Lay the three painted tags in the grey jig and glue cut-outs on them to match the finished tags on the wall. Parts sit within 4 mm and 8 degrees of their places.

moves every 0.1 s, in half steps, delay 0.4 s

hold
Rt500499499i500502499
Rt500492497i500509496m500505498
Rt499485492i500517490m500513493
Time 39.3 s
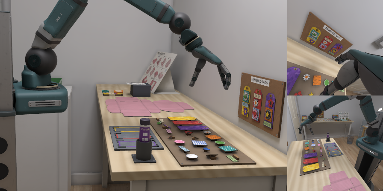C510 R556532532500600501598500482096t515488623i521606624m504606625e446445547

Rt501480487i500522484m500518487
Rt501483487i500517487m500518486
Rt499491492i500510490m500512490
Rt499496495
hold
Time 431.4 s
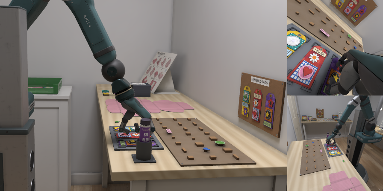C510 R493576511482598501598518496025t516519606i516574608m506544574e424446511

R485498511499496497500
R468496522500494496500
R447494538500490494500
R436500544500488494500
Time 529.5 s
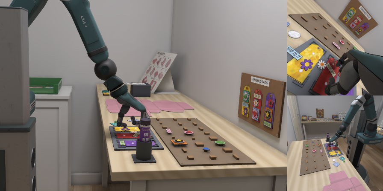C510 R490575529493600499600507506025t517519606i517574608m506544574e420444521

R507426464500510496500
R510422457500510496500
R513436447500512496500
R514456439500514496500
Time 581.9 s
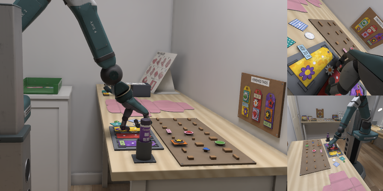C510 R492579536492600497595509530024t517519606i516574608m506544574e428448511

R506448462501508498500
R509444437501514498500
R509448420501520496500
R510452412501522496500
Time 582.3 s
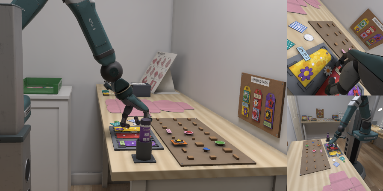C510 R492576535492600497595509530025t517519606i516575608m506544574e425446510

R513454409500522496500
R512456406500522496500
R510456405500522496500
R512460406499522497500
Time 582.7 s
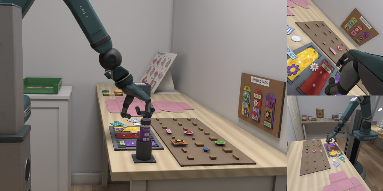C510 R494564524494600499598506520026t517518606i516575608m506544574e416440503

R512472406499520497500
R510484412499520497500
R508492428500516496500
R507498447499510497500
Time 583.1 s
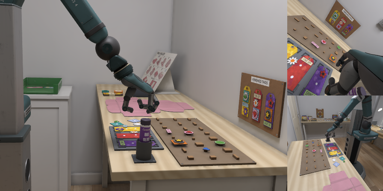C510 R496554505497600501600503503026t517518606i516575608m506544574e408437497

R502500471498504499500
R500500487
hold
hold
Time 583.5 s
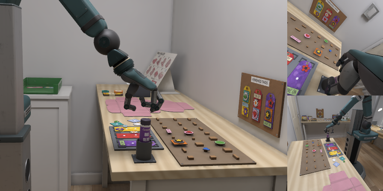C510 R499550487499600501599501489026t517518606i516575608m506544574e406436493

hold
hold
B496500500
B488500500
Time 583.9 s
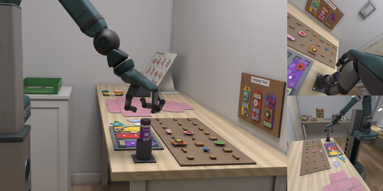C510 R499550484500600500599500487026t517518606i516575608m506544574e406436492

B480500500
B481500500
hold
hold
hold
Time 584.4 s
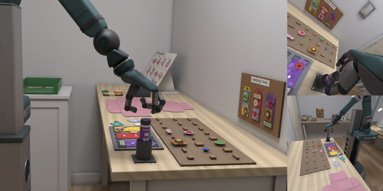C510 R499550482500600500599500487026t517518606i516575608m506544574e407437490

hold
hold
hold
R502514501
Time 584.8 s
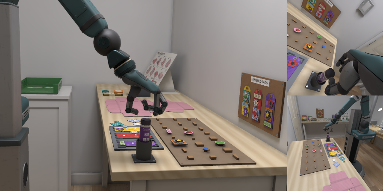C510 R500550477500600500599500487026t517518606i516575608m506544574e408437485

R505530498
R504530500
R500522500
R498514499
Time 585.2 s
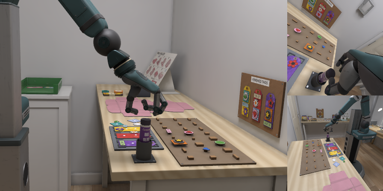C510 R500550477500600500599500487026t517518606i516575608m506544574e408437486

R500508500
R500504500
R500502500
hold
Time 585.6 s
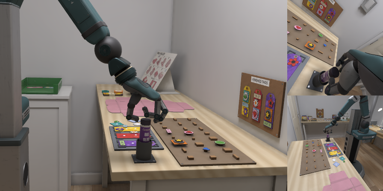C510 R501555477500600500599500487026t517518606i516575608m506544574e412438485

Rt500506500i500494500
Rt500505500i500499499
Rt500504499i501496499m500500499
Rt501507500i501495500m500500501
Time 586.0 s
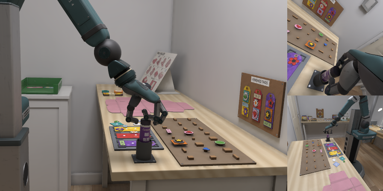C510 R501557476500600500599500487026t517518606i516575608m506544574e413439485

Ri501496500
Rt500501500i500496500m500500501
Rt500497500i500499500
Rt500500499i500496499m500500498
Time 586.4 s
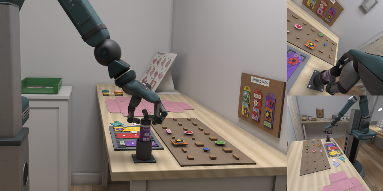C510 R501557476500600500599500487019t517523606i517571607m506544573e413439485

Rt500505498i501494498m500500497
Rt500506498i501493497m500500497
Rt501508498i502491497m500500497
Rm500500497
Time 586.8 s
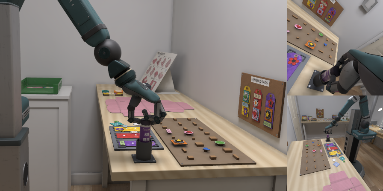C510 R501557476500600500599500487016t517525606i517568607m506544574e413439485

Rt501508497m500500497
R500500500m500500497
Rm500500497
R500498500
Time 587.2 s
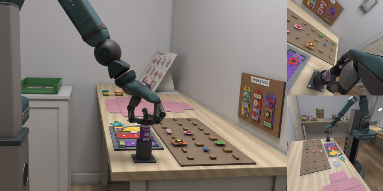C510 R501557476500600500599500487014t517526606i518566607m506544571e413439485

R500482500m500500497
R500460500
R497436501
R498426506t500507497m500501498
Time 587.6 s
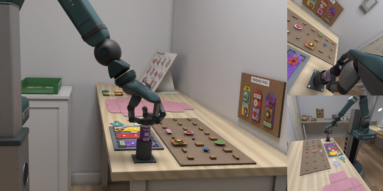C510 R501557476500600500599500487013t518526607i518566608m506544567e413439485

R493442523500494500500
R487468546500490500500
R478498571500484500500i501492496
R471522587500478500500
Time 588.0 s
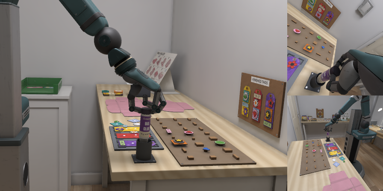C510 R501546477500600500599500487013t518527606i518566608m506544564e407436486

R473544588500478500500
R477554579502482501500
R481548561502486501500
R486534544502490501500
